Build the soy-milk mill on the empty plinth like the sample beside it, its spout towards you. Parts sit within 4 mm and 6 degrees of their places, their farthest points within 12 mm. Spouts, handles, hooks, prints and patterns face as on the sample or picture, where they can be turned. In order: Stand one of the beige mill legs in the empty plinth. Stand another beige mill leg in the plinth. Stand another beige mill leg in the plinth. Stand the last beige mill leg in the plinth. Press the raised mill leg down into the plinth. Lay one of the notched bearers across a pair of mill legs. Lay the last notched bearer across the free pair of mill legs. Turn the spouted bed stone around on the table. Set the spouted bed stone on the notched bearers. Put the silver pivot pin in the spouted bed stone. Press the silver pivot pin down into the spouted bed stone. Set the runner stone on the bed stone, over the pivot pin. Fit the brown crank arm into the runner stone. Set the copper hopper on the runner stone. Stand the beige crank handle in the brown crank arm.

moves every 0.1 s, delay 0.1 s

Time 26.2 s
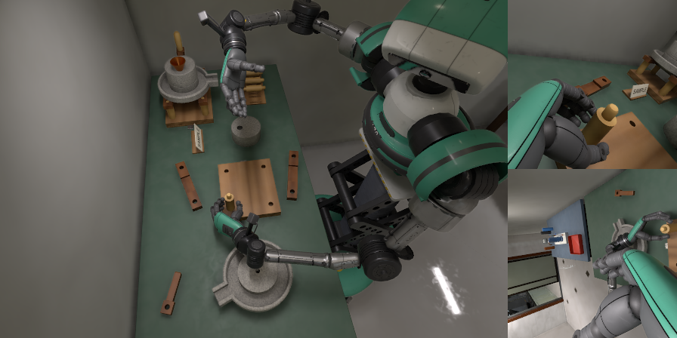C556 R497622393554478419455574450096t515488623i521606624m504606625r487607622l472604602e543639501 L481722368509545589599504488036t515479625i521428625m504428625r488427622l472425610e584701316

R474468515476508455500e507504507
R468470520476508455500e508504507
R465474524476508456500e508504507
R464475525476509459500e507502506
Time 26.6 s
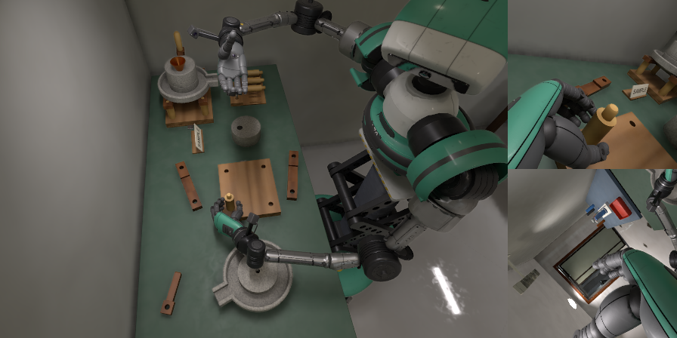C556 R485607399514429431495569428096t515488623i521606624m504606625r487607622l472604602e546641503 L481722368509545589599504488036t515479625i521428625m504428625r488427622l472425610e584701316

R465477524477510463500e507501506
R468478522479511466500e507498506
R472484519482511467500e507497506
R475495515485510466500e506497505
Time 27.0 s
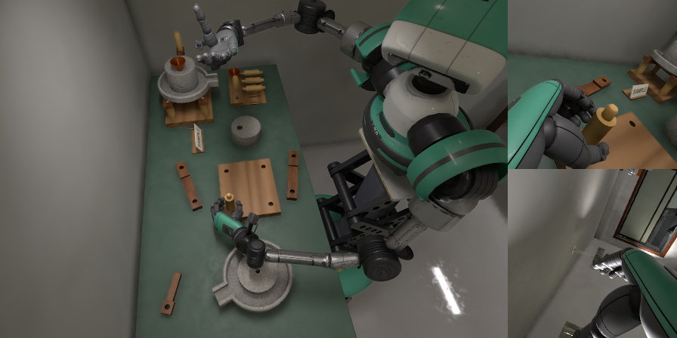C556 R469597410463417458514539409096t515488623i521606624m504606625r487607622l472604602e549641506 L481722368509545589599504488036t515479625i521428625m504428625r488427622l472425610e584701316

R479506511488507464500e507498505
R484518506491504461500e506498504
R485529499493501455500
R484538493493500451500
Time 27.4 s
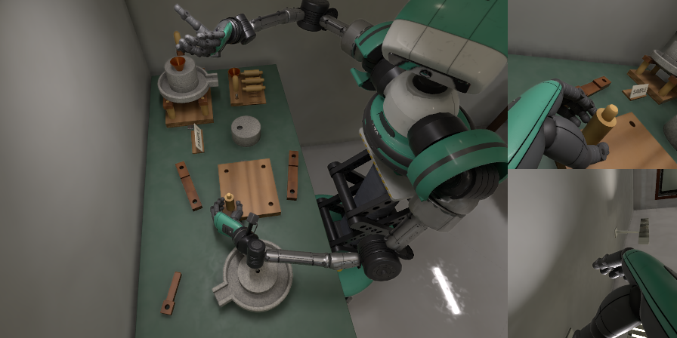C556 R458601415418448478518512402096t515488623i521606624m504606625r487607622l472604602e551639508 L481722368509545589599504488036t515479625i521428625m504428625r488427622l472425610e584700316

R484536492491502451500e489499492
R486535495490505453500e487499490
R490531500489508456500e488498490
R496528502488511458500e489498490
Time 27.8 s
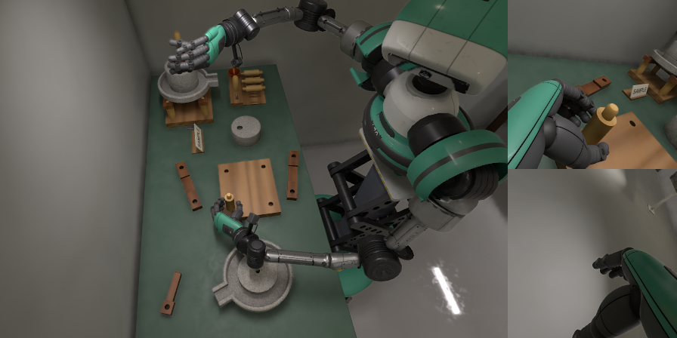C556 R451617413401502483516490402096t515488623i521606624m504606625r487607622l472604602e548639505 L481722368509545589599503488036t515479625i521428625m504428625r488427622l472425610e584701316

R500525504487514461500
R503523505487517463500
R505521506488518465500
R507518506488519467500
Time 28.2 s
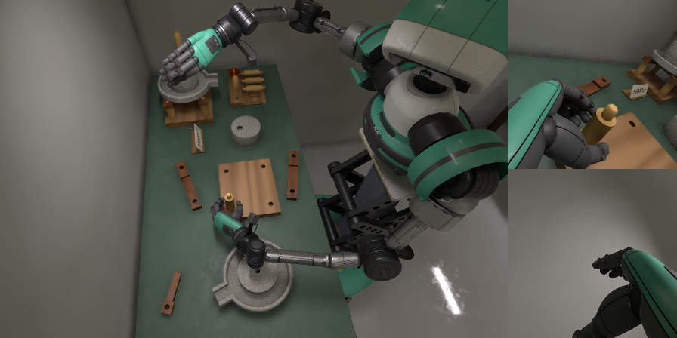C556 R451630415416553495487471405096t515488623i521606624m504606625r487607622l472604602e543638501 L481722368509545589599504488036t515479625i521428625m504428625r488427622l472425610e584701316

R509515507488521470500
R510513507489522473500
R511510507490522476500e491500490
R511508507491522478500
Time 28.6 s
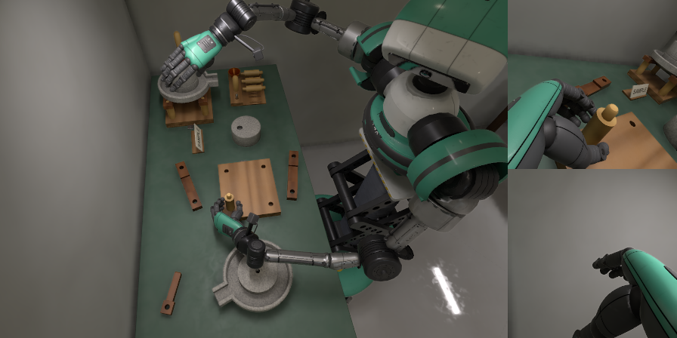C556 R456638418446584504448470420096t515488623i521606624m504606625r487607622l472604602e540637497 L481722368509545589599504488036t515479625i521428625m504428625r488427622l472425610e584701316

R511507507492521480500
R511504507493521483500
R511504506494520485500
R510502505495518487500e494500492
